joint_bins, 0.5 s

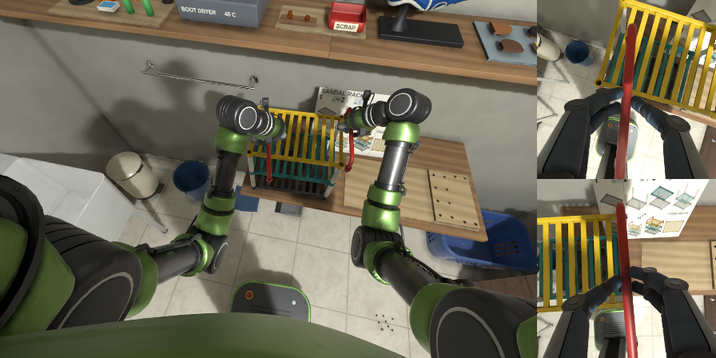R joints 4 23 108 41 -104 95, 645 -183 399, 45 -4 -89, 1 -100 5, 8, tips 0 -13 145, 12 11 146, -12 11 146. L joints -13 14 123 28 -98 118, 565 83 404, 41 7 -91, 17 -99 0, 8, tips 0 13 145, 12 -12 146, -12 -12 146. Torso joints 816. Base. Camera 97 15 984, 49 7 -87, 15 -99 0

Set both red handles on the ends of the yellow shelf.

127 127 130 127 128 129 0 128 128 128 128 128 128 128 128 128 129 127 130 129 127 128 0 128 128 128 128 128 128 128 128 128 128 128 127 128
